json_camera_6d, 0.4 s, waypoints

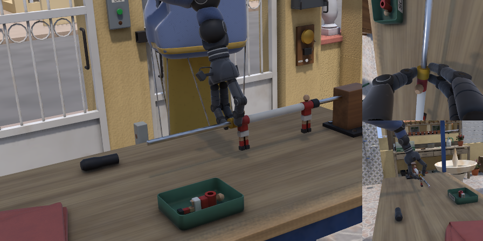R 149 0 1429, 22 97 -1, -41 10 90, 21, tips 0 -21 175, 15 23 177, -15 22 177. Camera 1378, -7 -95 -31
{"arm": {"position": [0.149, 0.000, 1.429], "rotation": [-0.883, 0.198, -0.426, -0.414, 0.102, 0.905], "gripper": 0.021, "thumb": [0.000, -0.021, 0.175], "index": [0.015, 0.023, 0.177], "middle": [-0.015, 0.022, 0.177]}}

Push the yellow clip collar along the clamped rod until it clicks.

{"arm": {"position": [0.162, -0.004, 1.435], "rotation": [-0.878, 0.209, -0.430, -0.418, 0.103, 0.903], "gripper": 0.006, "thumb": [0.000, 0.018, 0.153], "index": [0.015, -0.009, 0.163], "middle": [-0.015, -0.009, 0.163]}}
